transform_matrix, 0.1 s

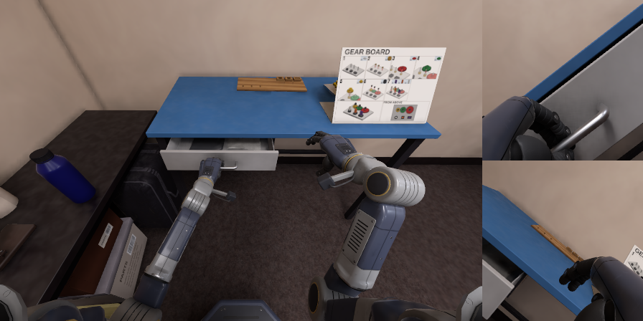R 511 -225 928, 50 8 -86, 85 15 50, 83, tips 15 -2 125, 24 96 125, 6 96 126, -10 40 66, -21 39 60. L 625 91 745, 63 -10 -77, -76 11 -64, 0, tips 16 -45 123, 24 -55 124, 7 -50 122, -10 -43 56, -22 -42 51. Base. Head 0 46. Camera 115 0 1323, 70 0 -72, 0 -100 0
right matrix: -0.170 0.852 0.496 0.511 0.986 0.148 0.083 -0.225 -0.002 0.503 -0.864 0.928; gripper: 0.083; thumb: 0.015 -0.002 0.125; index: 0.024 0.096 0.125; middle: 0.006 0.096 0.126; ring: -0.010 0.040 0.066; little: -0.021 0.039 0.060
left matrix: -0.146 -0.762 0.630 0.625 -0.989 0.109 -0.098 0.091 0.006 -0.638 -0.770 0.745; gripper: 0.000; thumb: 0.016 -0.045 0.123; index: 0.024 -0.055 0.124; middle: 0.007 -0.050 0.122; ring: -0.010 -0.043 0.056; little: -0.022 -0.042 0.051
base: 0.000 0.000 0.000
head: 0.002 0.799

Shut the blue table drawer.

right matrix: -0.170 0.852 0.496 0.510 0.986 0.147 0.084 -0.225 -0.002 0.503 -0.864 0.928; index: 0.023 0.096 0.125; middle: 0.006 0.095 0.125; little: -0.021 0.039 0.059
left matrix: -0.148 -0.756 0.637 0.648 -0.989 0.109 -0.100 0.091 0.006 -0.645 -0.764 0.752; thumb: 0.015 -0.073 0.108; index: 0.021 -0.045 0.119; middle: 0.005 -0.042 0.117; little: -0.021 -0.041 0.051
